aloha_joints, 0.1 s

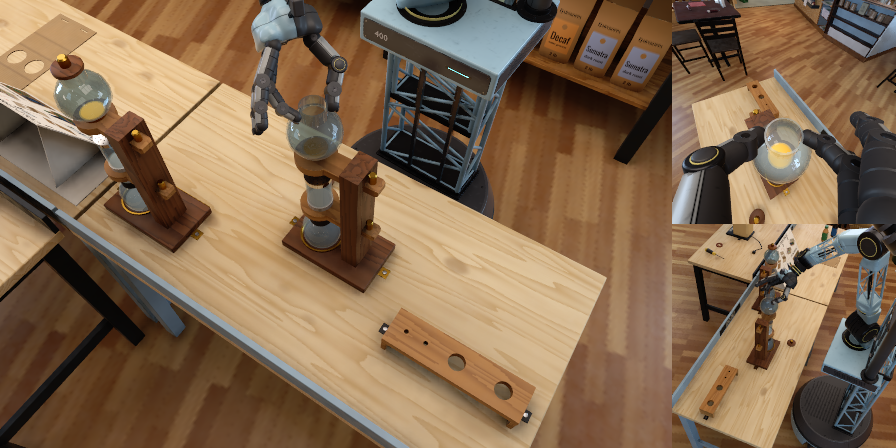R joints -51 8 -74 135 -107 -64 138, 558 55 445, 41 68 -61, 87 -49 3, 43, tips 0 -35 176, 30 95 176, 0 32 178, -30 95 176. Torso joints 525. Camera 1036 487 1116, -40 -33 -86, -61 80 -2
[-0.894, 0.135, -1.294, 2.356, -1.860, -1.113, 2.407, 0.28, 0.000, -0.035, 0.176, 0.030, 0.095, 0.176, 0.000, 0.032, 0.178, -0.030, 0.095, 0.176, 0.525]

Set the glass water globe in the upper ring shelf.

[-0.895, 0.164, -1.309, 2.362, -1.840, -1.138, 2.384, 0.19, 0.000, -0.017, 0.171, 0.030, 0.095, 0.176, 0.000, 0.005, 0.169, -0.030, 0.094, 0.176, 0.525]
